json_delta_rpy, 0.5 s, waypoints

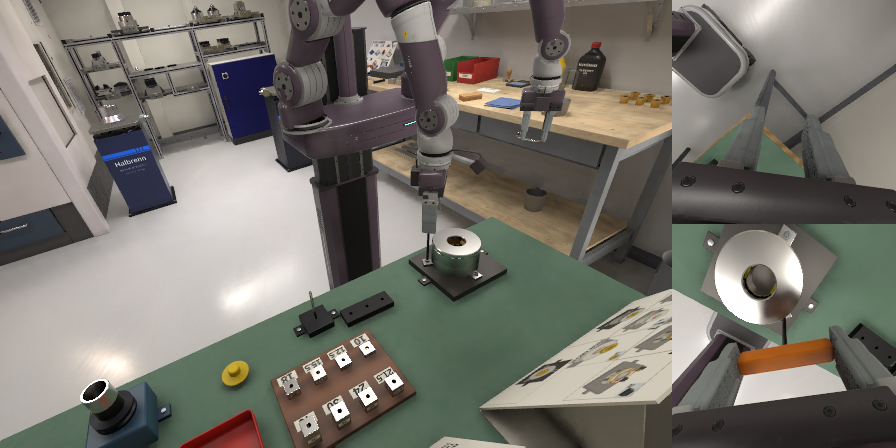R 388 -49 1009, 0 -1 -100, 68 -73 1, 89. L 295 388 1060, -1 0 -100, 78 62 -1, 40. Base. Camera 874 -486 1420, -78 32 -54, 45 89 -12

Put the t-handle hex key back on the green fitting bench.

{"right": {"position": {"x": 5.8, "y": -20.0, "z": 29.6}, "rotation": {"roll": 0.4, "pitch": 0.0, "yaw": 4.4}, "grip": 0.84}, "left": {"position": {"x": -0.5, "y": 0.0, "z": 0.2}}, "base": {"forward": 0.0, "left": 0.2, "turn_left": 0.0}}
